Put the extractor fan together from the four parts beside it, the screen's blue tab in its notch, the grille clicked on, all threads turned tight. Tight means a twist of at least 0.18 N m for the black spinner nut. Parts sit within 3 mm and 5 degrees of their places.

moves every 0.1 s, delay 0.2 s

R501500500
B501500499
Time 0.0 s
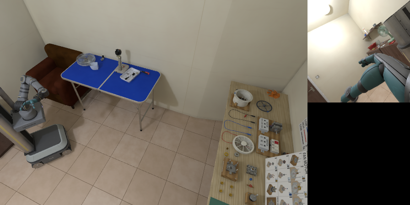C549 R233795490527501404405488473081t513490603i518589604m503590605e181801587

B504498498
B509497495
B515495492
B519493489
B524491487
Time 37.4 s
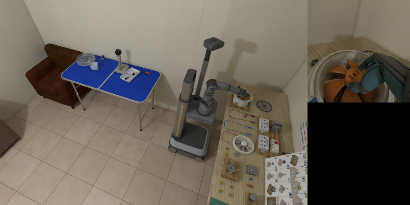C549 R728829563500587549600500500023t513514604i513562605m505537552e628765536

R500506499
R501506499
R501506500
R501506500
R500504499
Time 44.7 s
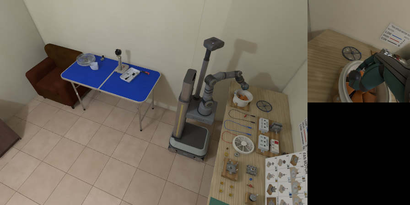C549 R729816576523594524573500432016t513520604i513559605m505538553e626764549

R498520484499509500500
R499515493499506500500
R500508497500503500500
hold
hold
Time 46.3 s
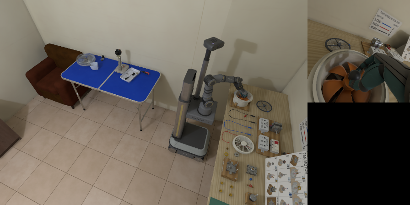C549 R727827564526594520560500420016t513520604i513559605m505538553e625764549

R500504500500504500500
R500502500500512500500
R500501500500518500500t502513497
R500501500500522500500
R500501500500523500500
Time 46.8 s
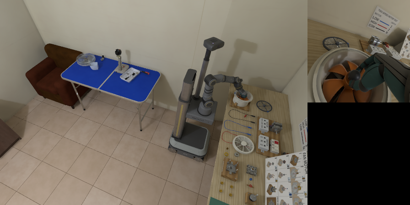C549 R727829564528594518554500416016t512520604i513558605m505538553e627764550

R500501500500524500500
R500501500500524500500
R500500500500523500500
R500499500500523500500
R500497500500523500500
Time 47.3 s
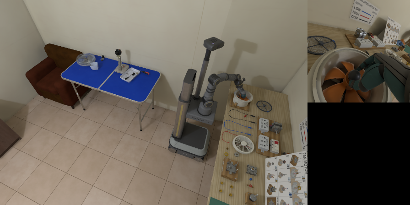C549 R727829564533594507522500403016t513520604i513558605m505538553e636763551

R500496500500519500500
Rt503514497
R500497499500505500500
hold
hold
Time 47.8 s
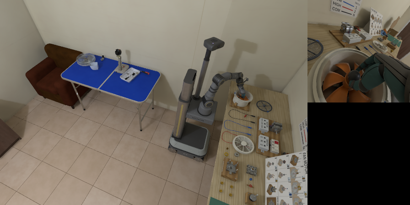C549 R727829565533594498496500400016t512520604i513558606m505538553e645764552

hold
R500499498t502507499i500494499
R500499499501500501500t500501500i501500500
R501500499501500506500t500499500i500501500
R502500499501500513500t500499500i500502500
R503501499501500517500t500498500i500502500
R503501499501500518500t500498500i500502500
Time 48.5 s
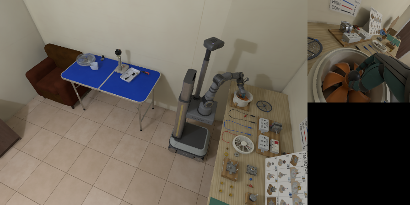C549 R727828564530596498495500400018t512518605i513560606m505538553e646764552

R503501499502500518500t500498500
R506500499502500517500t501499500m500499502
R521500498501500512500t501500500m500499506
R534500499m500498506
R523501508500499502500m500499506
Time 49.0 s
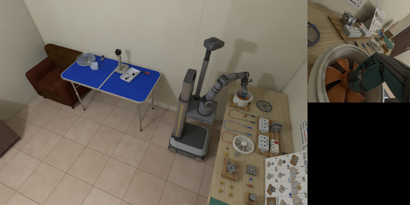C549 R728829565503600500495500400021t512516605i513562606m505537554e657767553

R498500517500498500500m500500504
R470499518500497500500i499500500
R456499509m500501502
R455500494500497500500
R460499484i497488499
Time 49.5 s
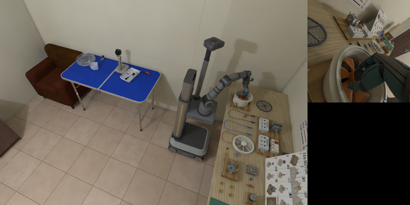C549 R730829569501600500497500400023t512516605i515568606m505536561e664770555

R486499474500498500500i500490499
R510500470500498501500i500498500
R533500479
R545500491500498500500i500501500
R544500507500497500500t502501500
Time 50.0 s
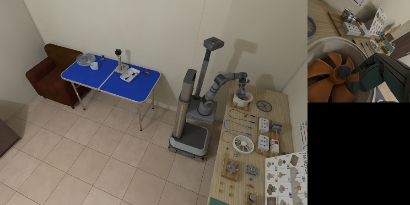C549 R722829561500600500501500400020t512516605i513561606m505537562e650765552

R537500518500497499500t513506501
R514500523500498500500t513513500
R489500527501498499500t504505500
R467499518500498499500t500501500
R455499505500497499500
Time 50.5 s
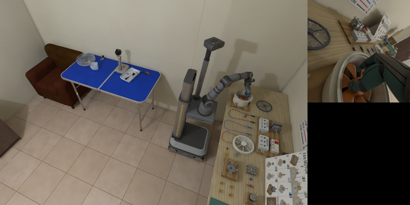C549 R735829566499600500505500400020t514517604i513562605m505537562e664770554

R455500489500497501500
R461499480i497488499
R488499473500498501500i499490499
R513500472500498501500i500498500
R535500482
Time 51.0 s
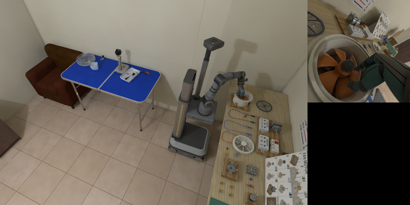C549 R719829565500600500509500400020t513517605i513562605m505537562e649765553

R546500495500498500500i500501500
R544500511500497499500
R536500521t514506501
R512500525500498500500t513513500
R486499526t503505500
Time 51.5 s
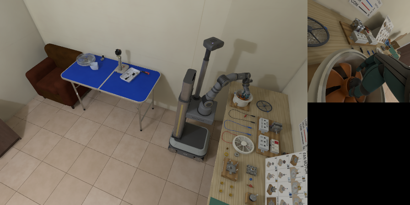C549 R733829562500600500513500401027t508510605i513561605m505537562e657767552

R464499515500497500500t500501500
R454500501501497500500t498499500
R456500484501497500500
R463500476501498500500i497488499
R491499472500498500500i499490499
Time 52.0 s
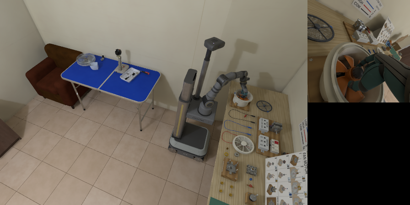C549 R725829568500600500517500402025t513517604i515574606m505537562e655766554

R515500473500498501500i500498500
R536500485500498501500
R545500499500498501500
R542500515500498500500
R534500525500498499500t514506501
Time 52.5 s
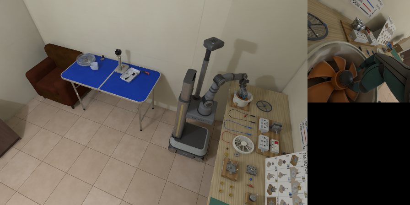C549 R726829560499600500521500402022t506514604i513561605m505537562e647764552

R510500526500498499500t515513501
R484499524500497499500t505505500
R463499512500497499500t500501500
R455499497500497500500t498499500
R458500481500498501500t498499500
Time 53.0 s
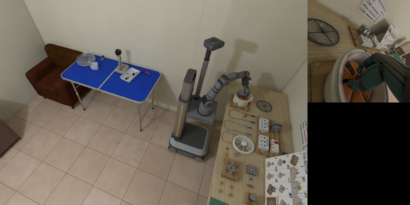C549 R732829570500600500525500403019t515518605i513562605m505537562e658768554

R466500473i497488499
R493500471500498501500i498489499
R518500474500498501500i499498500
R537500488500498500500
R545500504500498500500
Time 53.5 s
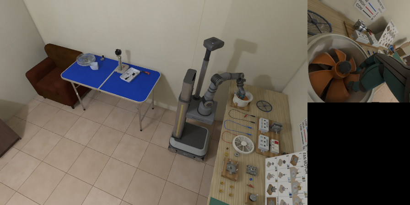C549 R720829561500600500529500404019t513517605i513560605m505537562e642764552

R540500519500497500500
R533500528t514506501
R520500520t515513501
R507500512t504505500
Rt500501500
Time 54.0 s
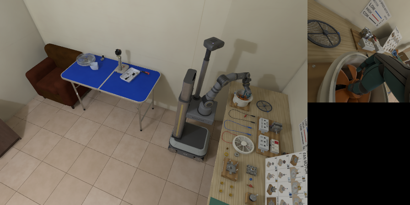C549 R736829566499600500532500405022t512515605i512561605m505537562e656767553

Rt498499500
hold
R498499500
R488499506500499499500
R475499510500498500500
R461499504500497500500
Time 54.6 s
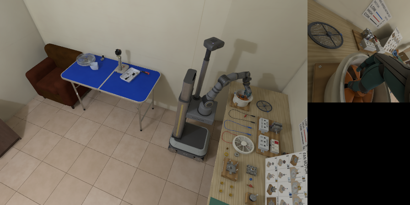C549 R737829568499600500532500405020t513517605i512561605m505537562e659768554

R455500492500497500500
R459500476500498501500
R468500469501498501500i496488499
R496499471i499490499
R521500476500498501500i500498500
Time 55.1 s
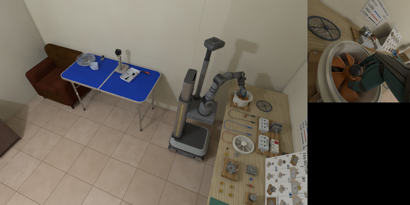C549 R723829567500600500536500407024t513517605i513569606m505537562e644764552

R538500492500498501500
R545500508500498500500
R538500523500497499500
R528500532t513506501
R504502528500498500500t515513501
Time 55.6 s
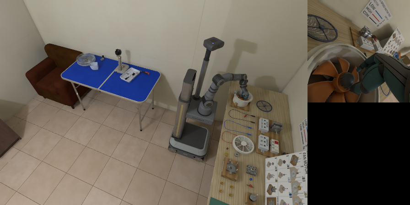C549 R728829560499600500539501408025t501511603i512562605m505537562e647764551

R480500521500498500500t504505500
R462499504500497500500t500501500
R456499488500497500500
R462500472
R471500466500499501500i496488499
